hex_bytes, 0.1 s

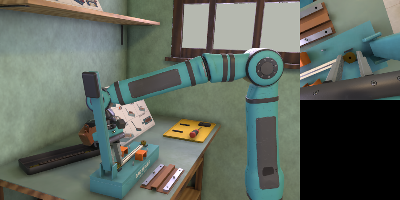R -106 417 906, 26 95 -15, -53 1 -85, 31. Camera 1305, 1 21 98, 100 -3 0

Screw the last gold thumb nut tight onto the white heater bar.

8007F07FB73C802A5CFDC
